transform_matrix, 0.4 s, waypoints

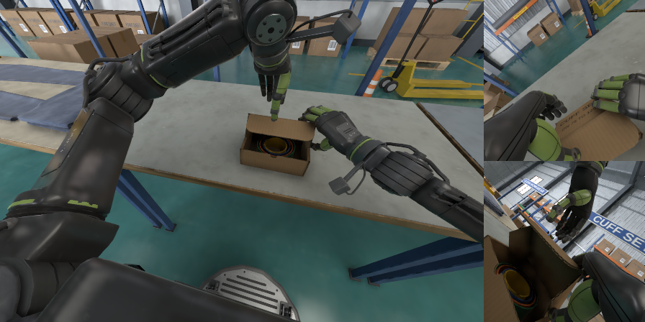R 505 -73 120, 64 36 -67, 44 54 71, 60, tips 15 9 124, 21 84 125, 4 84 125, -12 85 122, -27 87 109. L 485 24 199, 1 -7 -100, -100 5 -1, 64, tips 15 -7 124, 21 -86 125, 4 -86 125, -12 -87 121, -27 -88 109. Base. Head 14 48. Camera 99 18 414, 65 16 -74, 24 -97 0
right matrix: -0.623 0.442 0.645 0.505 0.759 0.542 0.362 -0.073 -0.189 0.715 -0.673 0.120; gripper: 0.060; thumb: 0.015 0.009 0.124; index: 0.021 0.084 0.125; middle: 0.004 0.084 0.125; ring: -0.012 0.085 0.122; little: -0.027 0.087 0.109
left matrix: -0.048 -0.999 0.006 0.485 -0.997 0.048 -0.066 0.024 0.065 -0.009 -0.998 0.199; gripper: 0.064; thumb: 0.015 -0.007 0.124; index: 0.021 -0.086 0.125; middle: 0.004 -0.086 0.125; ring: -0.012 -0.087 0.121; little: -0.027 -0.088 0.109
base: 0.000 0.000 0.000
head: 0.247 0.838

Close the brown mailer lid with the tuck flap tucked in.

right matrix: -0.624 0.441 0.645 0.504 0.758 0.542 0.363 -0.074 -0.190 0.716 -0.672 0.120; gripper: 0.059; thumb: 0.016 0.009 0.124; index: 0.022 0.082 0.125; middle: 0.004 0.085 0.125
left matrix: 0.003 -0.998 -0.055 0.482 -1.000 -0.003 0.004 -0.013 -0.005 0.055 -0.998 0.167
head: 0.245 0.838
